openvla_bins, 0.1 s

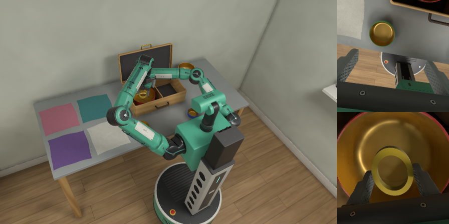R -196 -144 1966, -11 65 75, 96 26 -8, 64. L -151 -153 1611, -10 66 75, 86 -32 40, 110. Base. Camera 2293, 11 -66 -75

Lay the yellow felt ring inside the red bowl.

128 131 132 128 128 128 140 128 128 128 128 128 128 255 128 128 128
